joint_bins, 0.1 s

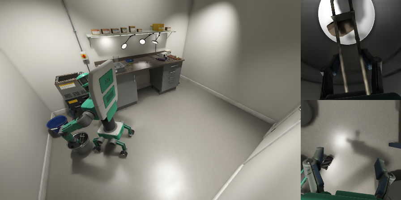R joints 104 19 17 110 36 22 -72, 449 -261 398, 24 9 -97, 34 -94 0, 107. L joints 62 5 20 47 12 -19 65, 456 177 157, 0 -34 -94, 100 -1 0, 50. Torso joints 15. Base. Camera -727 871 1665, 12 -78 -61, -99 -15 0

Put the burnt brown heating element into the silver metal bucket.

128 128 128 128 128 128 128 234 122 126 127 118 128 123 129 91 128 128 128 128
